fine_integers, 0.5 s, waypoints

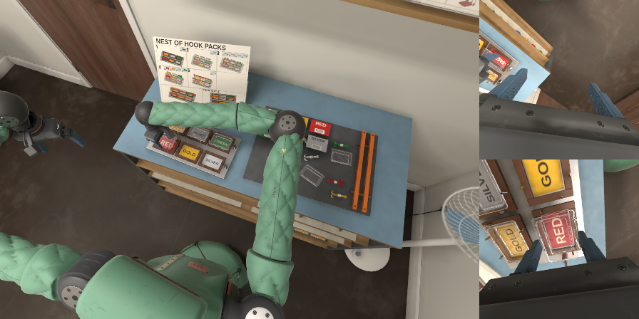R 627 248 60, 0 0 -100, -98 22 0, 65. L 445 470 291, 0 0 -100, -34 94 0, 110. Base. Camera 214 -148 1000, 37 5 -93, 17 -99 2
62748,24784,5973,-19663,24489,8,6523,44505,47020,29080,-5374,30940,-26,11000,0,0,0

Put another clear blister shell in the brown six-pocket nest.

62739,24771,3643,-19563,24583,-2,6224,44507,47023,29075,-5373,30939,-27,11000,1,-5,-6
